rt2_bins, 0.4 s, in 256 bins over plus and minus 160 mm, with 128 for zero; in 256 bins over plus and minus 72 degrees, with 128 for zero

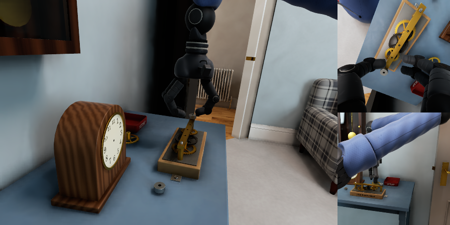R 611 -142 107, 1 1 -100, 80 59 1, 35, tips 0 -29 158, 15 28 160, -15 28 160. Base. Camera 443 401 299, 38 -87 -32, -91 -42 7

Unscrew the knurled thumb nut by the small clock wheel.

0 130 91 128 128 128 100 196 128 128 128 128 128 128 128 128 128 128 128 128
